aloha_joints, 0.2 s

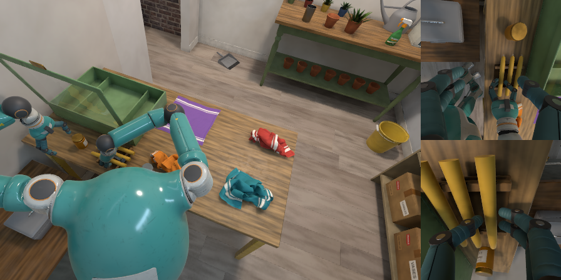R joints 111 18 -84 109 66 -77 -32, 356 151 44, 26 21 -94, -86 50 -12, 24, tips 0 -21 145, 12 20 147, -12 20 146. L joints 118 109 -71 135 -65 88 24, 347 297 233, 12 -7 -99, 86 -49 14, 84, tips 0 52 146, 12 -50 147, -12 -50 147. Torso joints 417. Base. Camera -241 -169 1021, 56 -16 -81, -15 -98 9
[2.059, 1.910, -1.244, 2.361, -1.137, 1.528, 0.426, 0.67, 0.000, 0.052, 0.146, 0.012, -0.050, 0.147, -0.012, -0.050, 0.147, 1.944, 0.318, -1.460, 1.907, 1.160, -1.348, -0.566, 0.19, 0.000, -0.021, 0.145, 0.012, 0.020, 0.147, -0.012, 0.020, 0.146, 0.417, 0.000, 0.000, 0.000]

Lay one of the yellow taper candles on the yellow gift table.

[2.059, 1.910, -1.244, 2.361, -1.137, 1.528, 0.426, 0.67, 0.000, 0.052, 0.146, 0.012, -0.050, 0.147, -0.012, -0.050, 0.147, 1.927, 0.306, -1.477, 1.885, 1.138, -1.333, -0.573, 0.19, 0.000, -0.021, 0.145, 0.012, 0.020, 0.147, -0.012, 0.020, 0.147, 0.417, 0.000, 0.000, 0.000]
